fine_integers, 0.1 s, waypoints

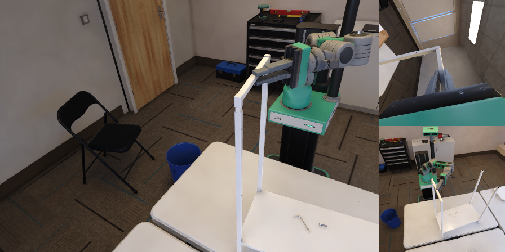R 769 72 713, 84 -54 0, 0 0 100, 14. Camera 1398 333 1050, -63 -52 -58, -57 82 -11
76941,7238,71321,14257,7784,7741,1397

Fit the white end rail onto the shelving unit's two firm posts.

76932,7257,69879,14271,7786,7858,12
